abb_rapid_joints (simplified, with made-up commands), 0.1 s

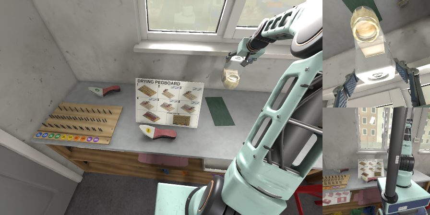R joints 29 31 13 83 -1 27 -10, 725 -217 374, 64 -11 -76, 16 99 -1, 93. Torso joints 407. Base. Head 6 49. Camera -2 142 761, 66 7 -75, 10 -99 0
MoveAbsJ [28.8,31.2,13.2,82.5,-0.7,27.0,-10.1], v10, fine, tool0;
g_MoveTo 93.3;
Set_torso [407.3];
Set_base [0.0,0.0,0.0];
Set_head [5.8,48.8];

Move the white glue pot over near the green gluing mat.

MoveAbsJ [34.0,36.0,15.7,79.9,0.7,25.7,-15.8], v400, fine, tool0;
g_MoveTo 84.0;
Set_base [0.0,0.2,0.0];
Set_head [5.6,48.7];
